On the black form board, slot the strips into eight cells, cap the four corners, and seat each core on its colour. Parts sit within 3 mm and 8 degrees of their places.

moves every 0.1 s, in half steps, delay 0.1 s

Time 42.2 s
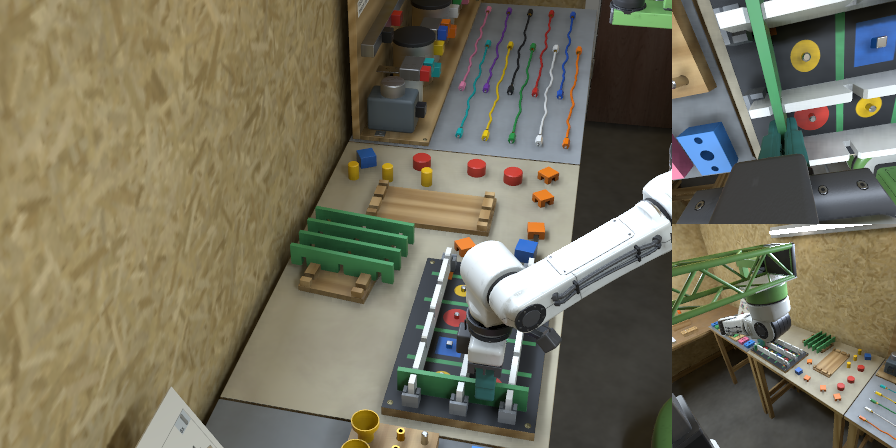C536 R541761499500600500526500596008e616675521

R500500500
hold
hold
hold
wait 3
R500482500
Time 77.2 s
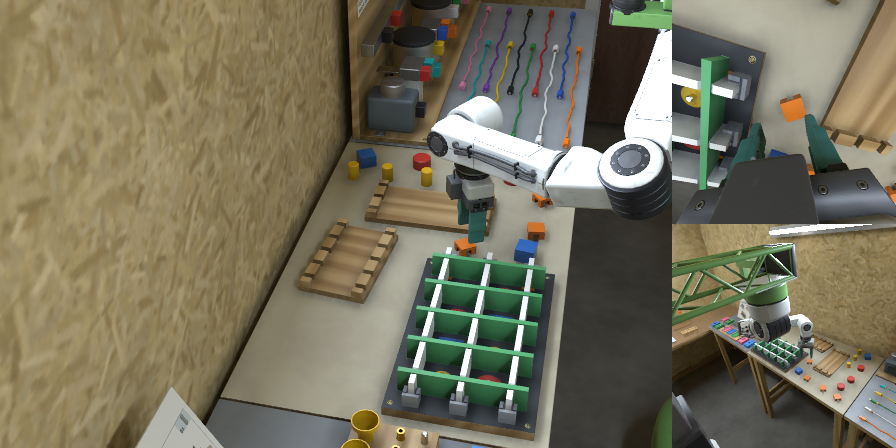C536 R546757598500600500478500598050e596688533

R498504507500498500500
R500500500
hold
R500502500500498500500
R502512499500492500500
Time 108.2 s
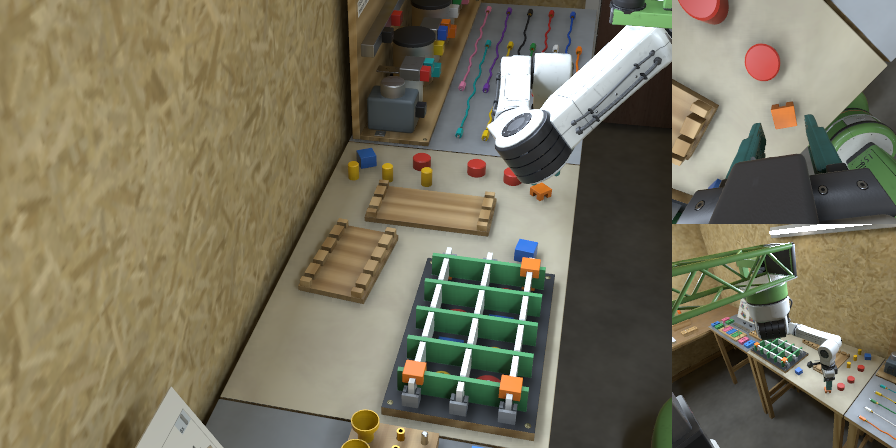C536 R589759645500600500586500551050e565692566

R500526500
R500534500
R500532500500500500460
R502522499500502500460
R500510500500502500460
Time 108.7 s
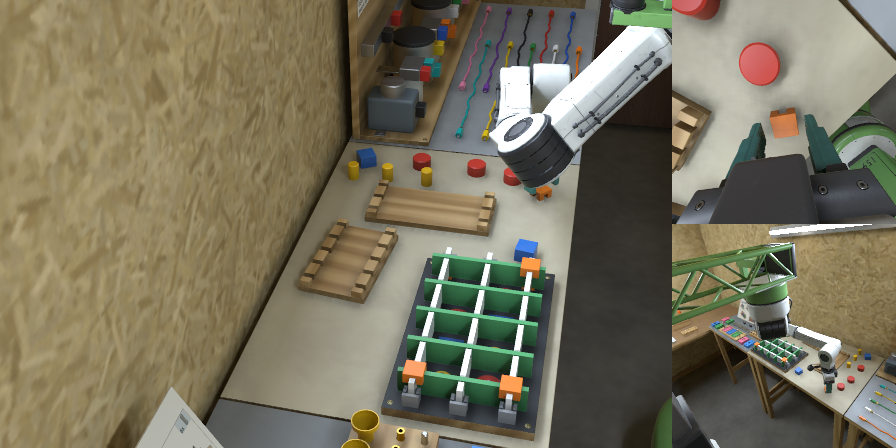C536 R589766645500600500586500551050e567694566

R500502500500500500460
R500500500500500500462
hold
hold
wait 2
R496480495500498500500
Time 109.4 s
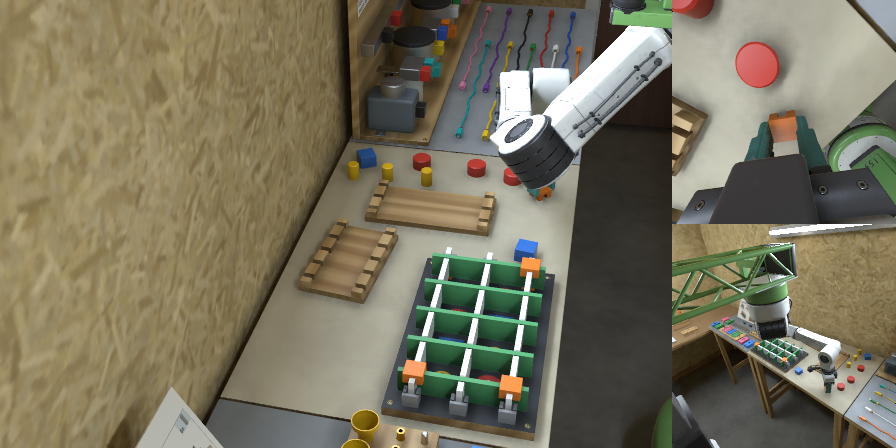C536 R589767645500600500586500550031e567695566

R490458488500496500500
R474442468500490500500
R458440448500482500500
R444446429500476500500
R437456420500474500500e538438416
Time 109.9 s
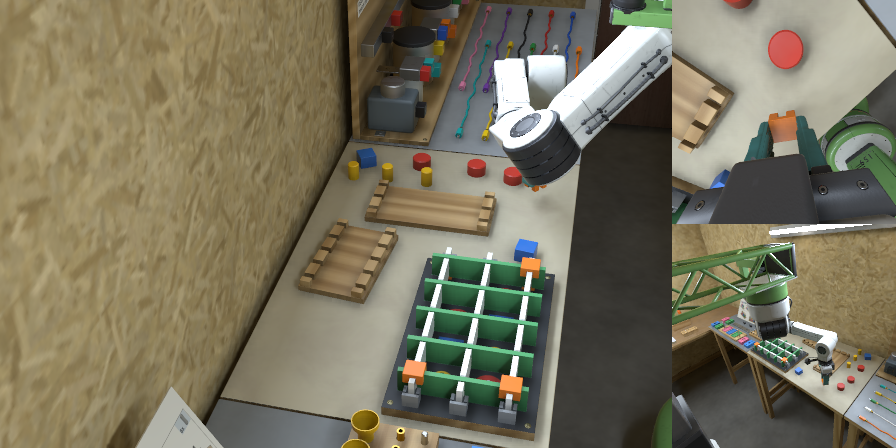C536 R584756639500600500582500557031e568687558

R432468416498472501500e544440416
R429476412500472500500
R428484411500472500500
R428488411500470500500
R429494412498470501500
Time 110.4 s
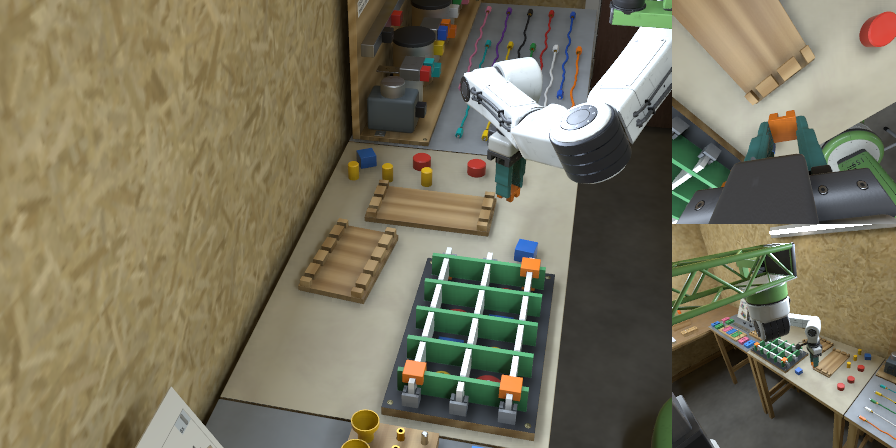C536 R565748616500600500565500576031e581673536

R426496411498472501500
R426498411500472500500e538482472
R429500412501472502500e531484478
R431504414501472502500e523488485
R435506419500474500500e516498491
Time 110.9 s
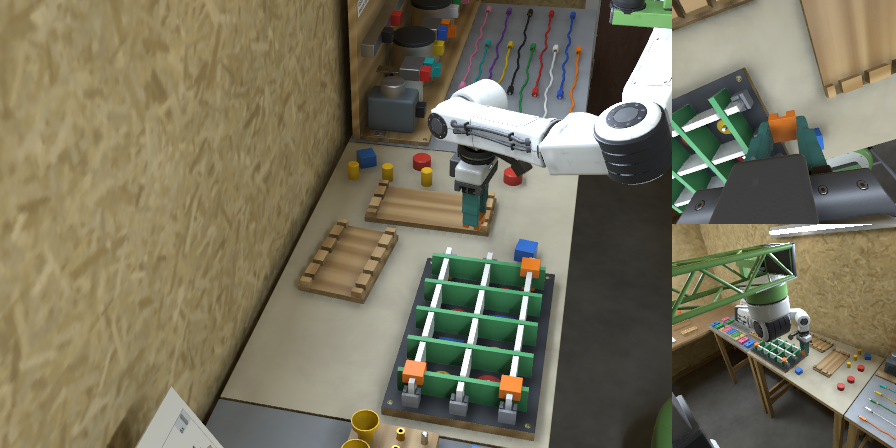C536 R546747592500600500543500591031e593668527

R448510436500478500500e511504495
R464512456498484501500
R483508478
R494502493
R500500500501500502500
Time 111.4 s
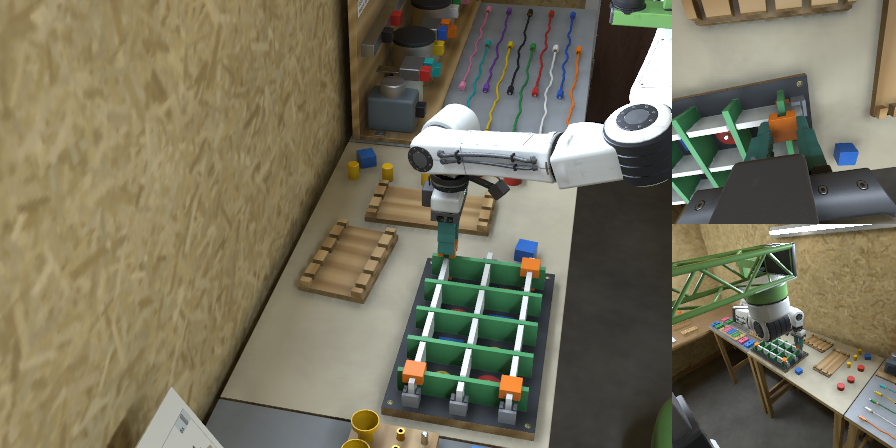C536 R534750577500600500527500596031e595668526

hold
hold
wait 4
R501500502
hold
hold
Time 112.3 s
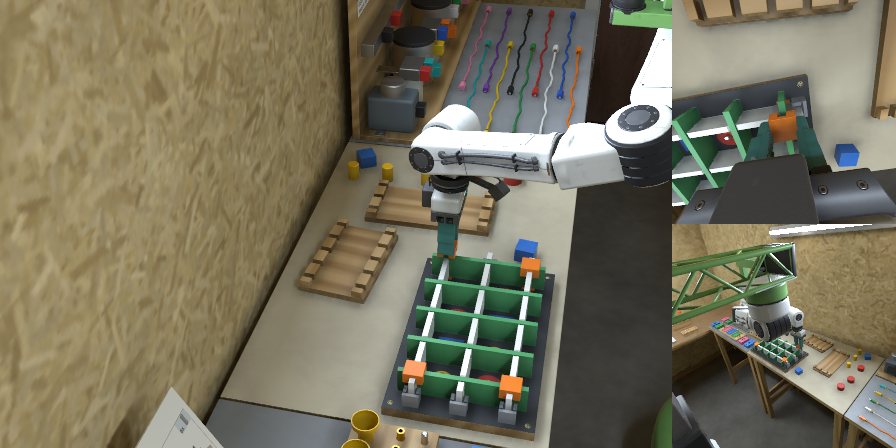C536 R534750578500600500527500596031e595668526

hold
R500504500
R500510500
R500516500
R500520500
R502522499
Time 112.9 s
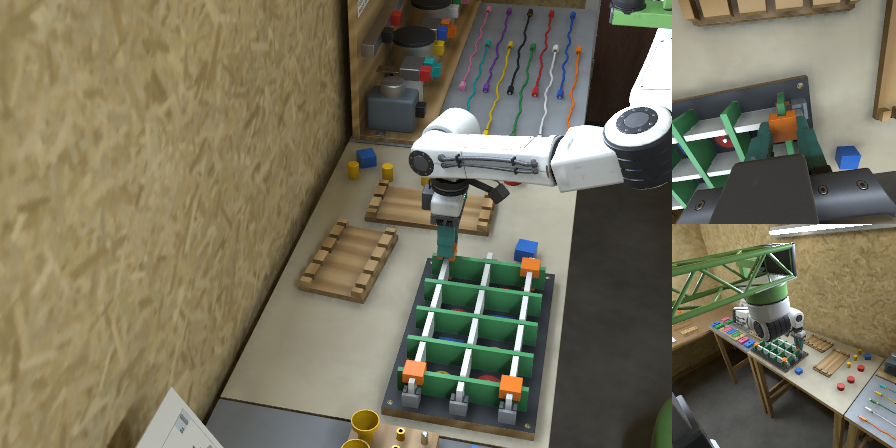C536 R534752578500600500527500596031e595670527

R502526499
R500528500
R500526500
hold
hold
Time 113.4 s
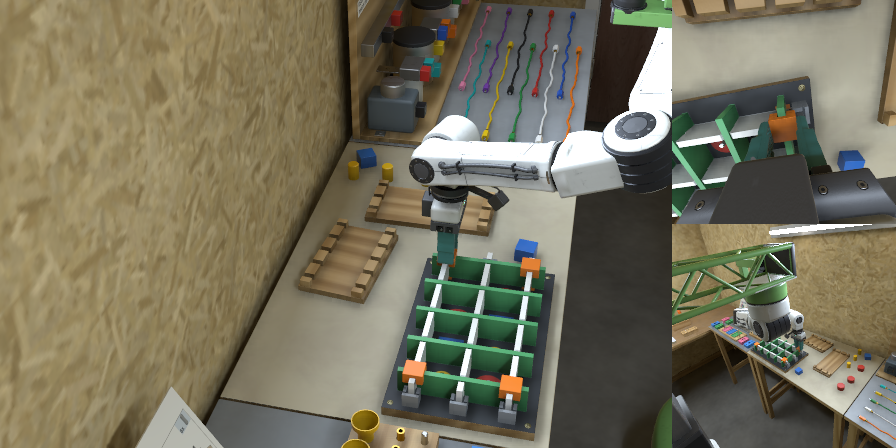C536 R534755578500600500527500596031e595672527

R500512500
R500502500
R500500500
hold
hold
R500500500500500500511
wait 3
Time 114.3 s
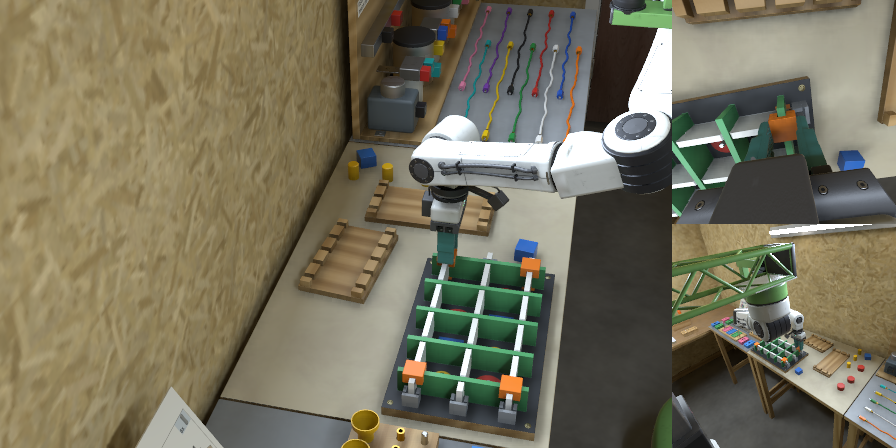C536 R534755578500600500527500596034e595672527

hold
R500498500
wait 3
R502484501
R507472502
R524472510500502500500e509478489
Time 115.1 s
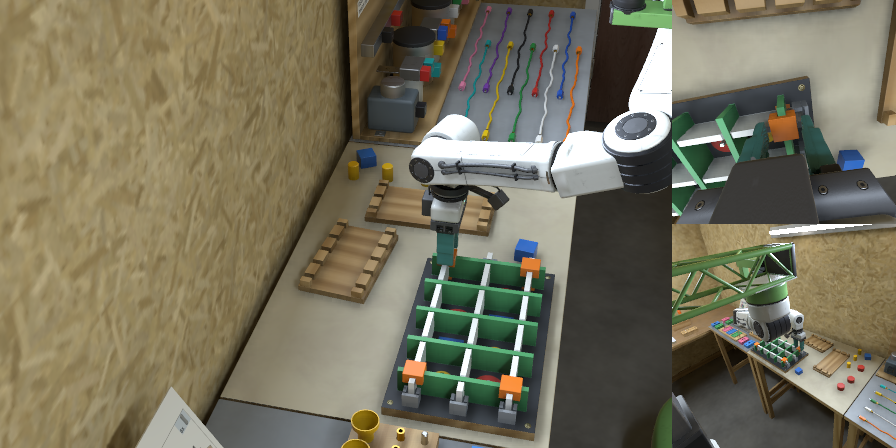C536 R534754578500600500527500596042e595671527

R548482521500504500512
R570492532500508500500
R583502536500510500500
R593514540499510498500
R595522541499510498500
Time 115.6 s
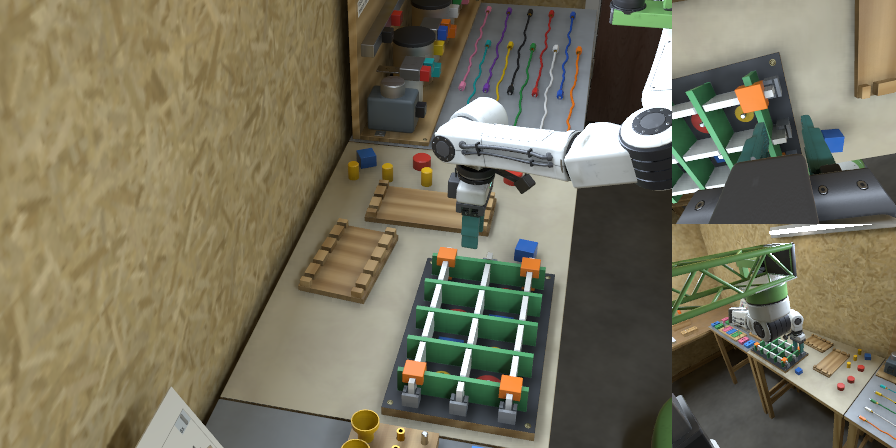C536 R548750584499600500532500595042e601669524

R588528539500510500500e522516496
R579532535500508500500
R562530528502506499500
R545526520502504499500
R524514510
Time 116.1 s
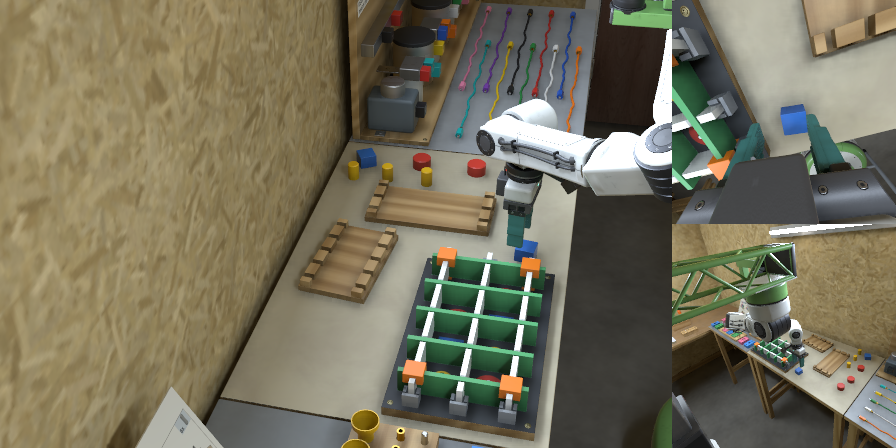C536 R570757593499600500539500592054e607674523

R509504504499502498500
hold
hold
hold
hold
R500514500
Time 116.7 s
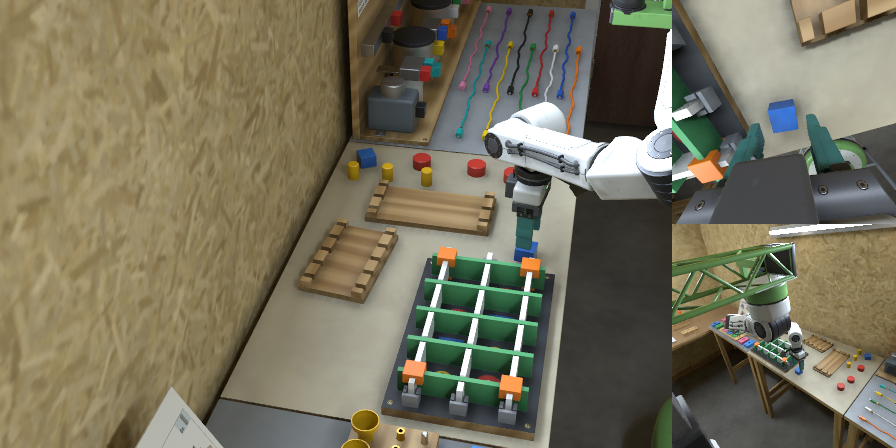C536 R573759594500600500540500592054e607676523

R500526500
R500532500500498500500
R500530500498498501460
R500520500500500500460
R500510500500500500460
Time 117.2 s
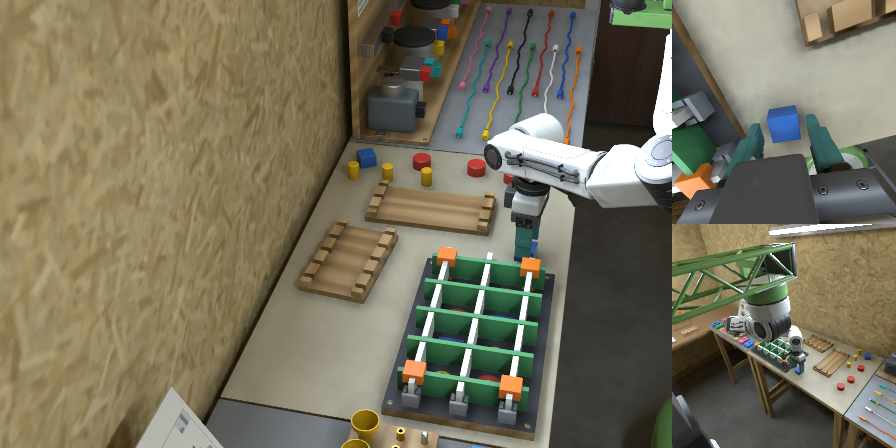C536 R573765594500600500539500592054e608679524

hold
R500502500500500500460
R500500500500500500460
R500500500500500500464
hold
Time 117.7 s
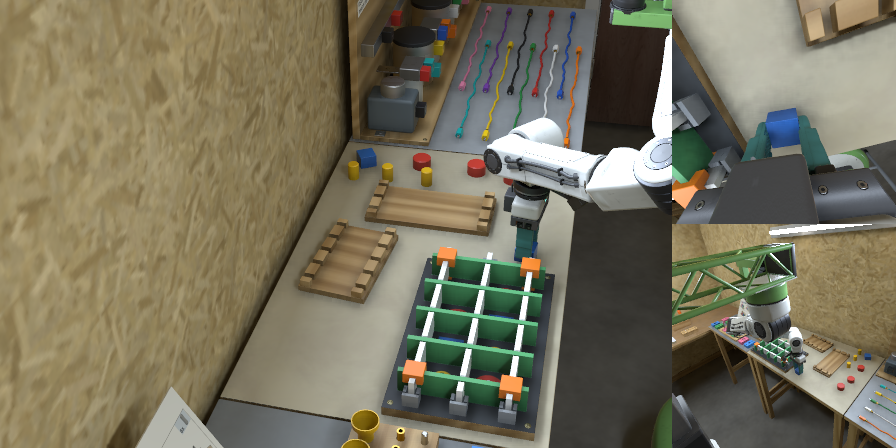C536 R573767594500600500539500592035e608680525

hold
R498478494
R494456487
R490436474500498500500
R484428459500496500500
R478428440500494500500
